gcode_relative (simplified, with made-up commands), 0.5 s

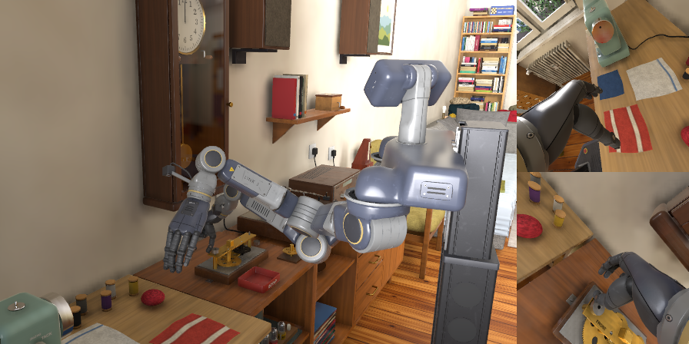R 657 -138 103, 0 1 -100, 100 8 0, 36, tips 16 25 123, 24 76 125, 7 76 125, -10 40 66, -22 39 60. L 533 211 248, 12 -11 -99, 3 -99 11, 96, tips 15 12 123, 21 -106 124, 4 -106 125, -13 -107 122, -28 -104 102. Base. Camera -1 1128 709, 34 -91 -24, -94 -35 2

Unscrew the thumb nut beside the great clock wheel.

T1 G91 G1 X-19.9 Y-10.6 Z0.0 A-0.2 B0.0 C-3.0 S47.0
T1 M100 (thumb) -1.0 -5.8 0.4
T2 G91 G1 X-0.2 Y0.3 Z0.1
